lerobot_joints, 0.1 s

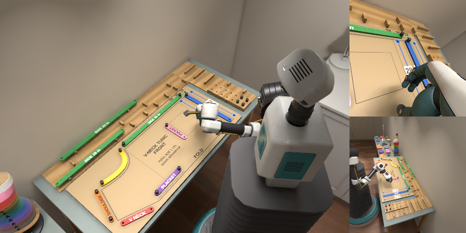R joints -17 16 127 -25 -104 78, 270 -388 80, 0 -4 -100, 17 -98 4, 31, tips 14 23 124, 24 70 125, 7 70 125, -10 40 66, -22 39 59. Torso joints 405. Base. Camera 320 631 1248, 5 -66 -75, -100 -8 0
{"j1.pos": -16.7, "j2.pos": 16.1, "j3.pos": 126.8, "j4.pos": -24.6, "j5.pos": -104.1, "j6.pos": 78.2, "grip.pos": 33, "thumb_x.pos": 14.4, "thumb_y.pos": 23.5, "thumb_z.pos": 124.3, "index_x.pos": 24.0, "index_y.pos": 69.7, "index_z.pos": 125.4, "middle_x.pos": 6.5, "middle_y.pos": 69.8, "middle_z.pos": 125.3, "ring_x.pos": -9.7, "ring_y.pos": 39.9, "ring_z.pos": 66.0, "little_x.pos": -21.7, "little_y.pos": 38.8, "little_z.pos": 59.4, "t1.pos": 404.8, "forward.pos": 0.0, "left.pos": 0.0, "turn_left.pos": 0.0}

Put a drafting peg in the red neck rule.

{"j1.pos": -16.7, "j2.pos": 16.1, "j3.pos": 126.8, "j4.pos": -24.5, "j5.pos": -104.1, "j6.pos": 78.3, "grip.pos": 33, "thumb_x.pos": 14.5, "thumb_y.pos": 22.8, "thumb_z.pos": 124.4, "index_x.pos": 23.9, "index_y.pos": 69.8, "index_z.pos": 125.4, "middle_x.pos": 6.5, "middle_y.pos": 69.8, "middle_z.pos": 125.2, "ring_x.pos": -9.8, "ring_y.pos": 39.9, "ring_z.pos": 66.1, "little_x.pos": -21.5, "little_y.pos": 38.8, "little_z.pos": 59.5, "t1.pos": 404.8, "forward.pos": -23.3, "left.pos": -32.1, "turn_left.pos": -2.7}
